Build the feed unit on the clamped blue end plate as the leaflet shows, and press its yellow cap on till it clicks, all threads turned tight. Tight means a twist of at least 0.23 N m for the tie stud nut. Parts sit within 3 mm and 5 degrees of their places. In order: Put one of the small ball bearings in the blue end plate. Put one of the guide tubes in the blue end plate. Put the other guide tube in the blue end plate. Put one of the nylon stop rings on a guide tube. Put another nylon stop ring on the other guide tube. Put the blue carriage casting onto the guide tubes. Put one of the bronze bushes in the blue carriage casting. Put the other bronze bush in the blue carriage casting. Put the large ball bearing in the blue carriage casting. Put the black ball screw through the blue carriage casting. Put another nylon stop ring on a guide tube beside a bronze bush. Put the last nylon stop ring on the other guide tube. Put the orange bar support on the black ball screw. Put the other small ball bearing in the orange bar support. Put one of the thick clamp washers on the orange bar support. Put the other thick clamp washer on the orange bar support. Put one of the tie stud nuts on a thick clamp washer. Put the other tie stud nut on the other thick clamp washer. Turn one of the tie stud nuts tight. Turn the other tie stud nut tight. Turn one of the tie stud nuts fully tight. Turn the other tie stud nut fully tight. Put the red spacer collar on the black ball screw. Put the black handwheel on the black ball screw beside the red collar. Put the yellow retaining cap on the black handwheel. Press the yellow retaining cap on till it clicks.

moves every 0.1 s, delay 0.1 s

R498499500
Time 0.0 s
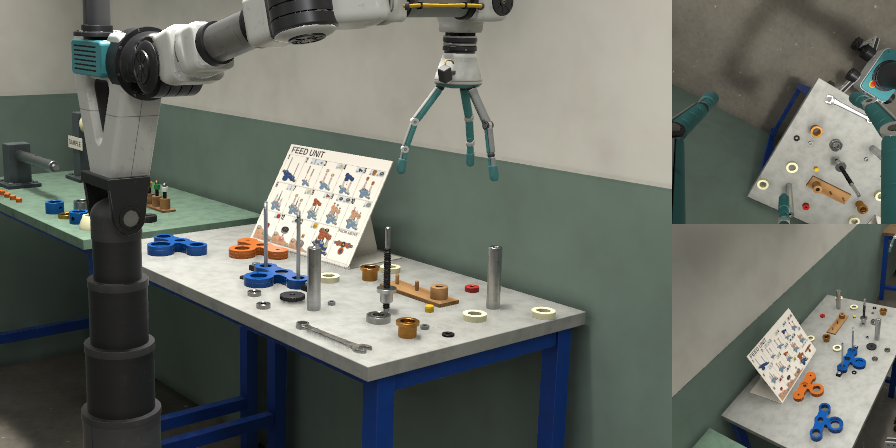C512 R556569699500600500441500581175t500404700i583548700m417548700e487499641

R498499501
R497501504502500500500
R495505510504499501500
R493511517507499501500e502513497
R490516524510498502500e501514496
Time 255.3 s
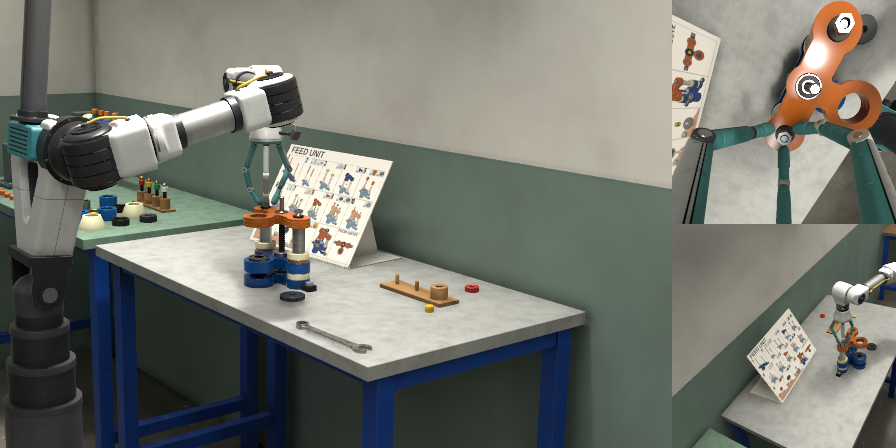C512 R460616861500600501422500437026t500481699i516509699m483510699e470546769

R498499500500424499500
R498499501500435499500e502512501
R499499500500458500500
hold
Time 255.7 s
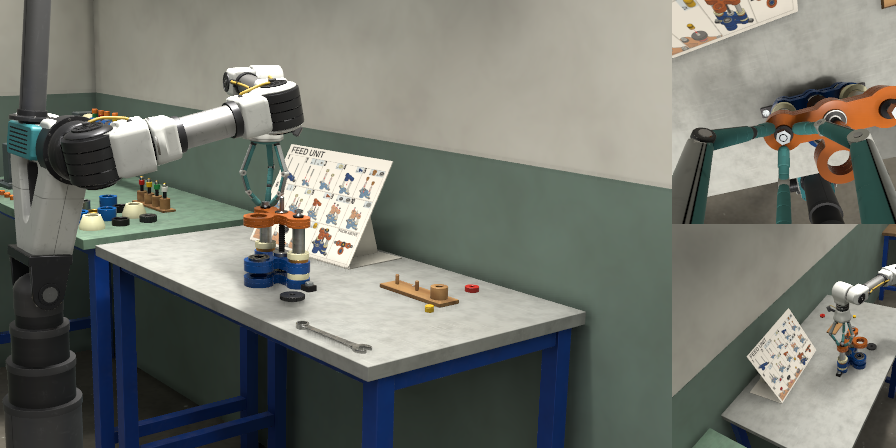C512 R460616861500600500496500400026t500481699i516509699m483510699e471550770

hold
hold
hold
Rt500502500i499499500m501500500
R498499501500502499500t500508500i494497500m506497500
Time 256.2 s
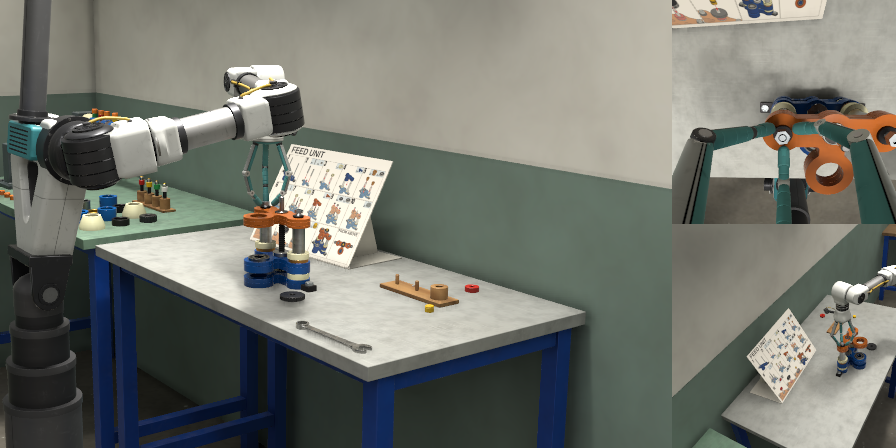C512 R460616861499600500513500401026t500481699i516509699m483510699e471550770

R498499500500508499500t500501500i499500500m501500500
R498499500500518500500t500505498i493496498m507496498
R499499500500537500500t500508497i489494496m511493496e499494499
R499499500500556500500t500511497i487492496m513492496
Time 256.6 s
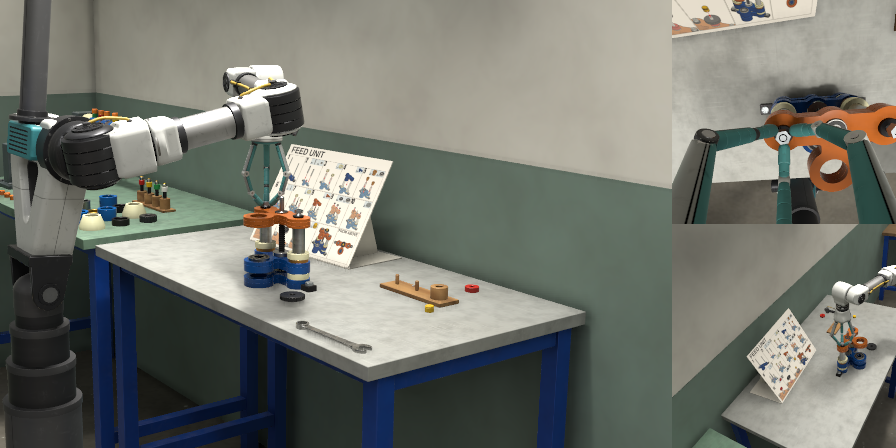C512 R460616861499600500501500400015t500485699i511506698m488508699e471550770

R499499500500569500500t500508498i491495497m510494497e498489498
R498499500500574500500t500509497i491494496m512492495
R499499500500576500500t500509497i489493496m513491495e497488499
R499499500500576500500t500510497i487492495m514490494
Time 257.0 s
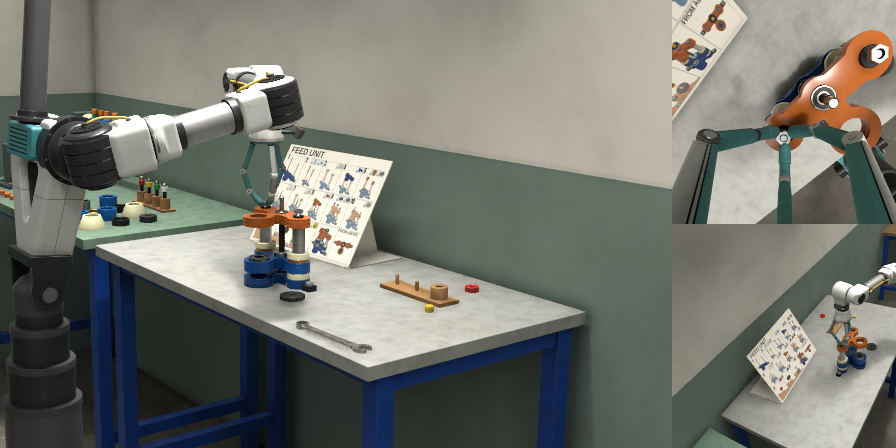C512 R460616861500600501431500427013t500487698i510506698m488508699e470547769

R499499501500576500500t500511496i485491494m516489493e496487501
R499499501500576500500
R499499501500576500500m515488493
R499498501500576500500e494486503
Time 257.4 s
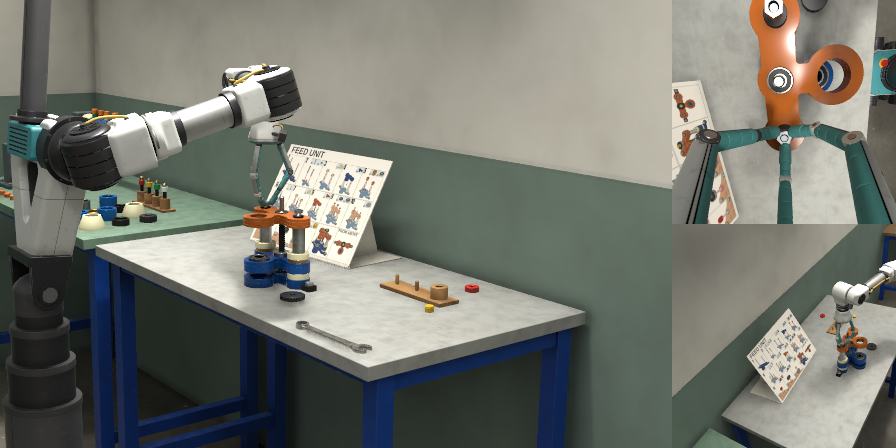C512 R460616861500600501400500506012t500488698i511506699m489508698e469543769

R500498501500576500500
R500498501500576499500e492483503
R500499501500576499500i483492493m514488494
R500498501500577500500e491482502
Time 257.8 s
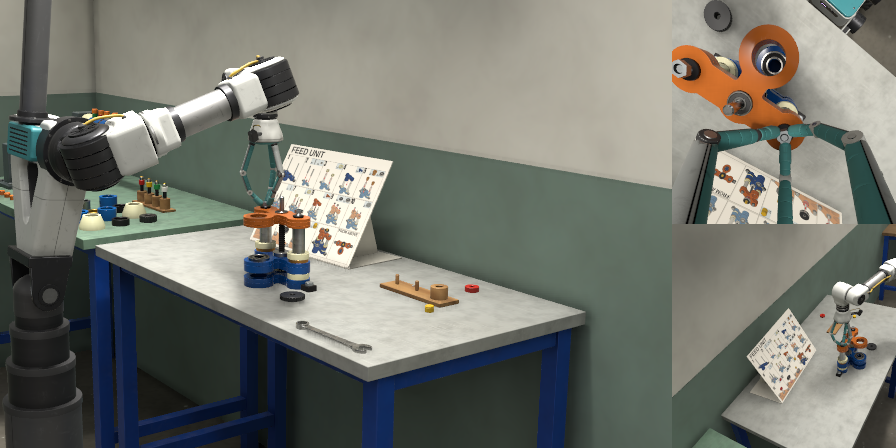C512 R460616861500600500441500580012t500488698i511506699m490508698e467538769

R500499500500577500500
R500498500500577500500
R500499500500576500500e490483502
R500498500500576500500
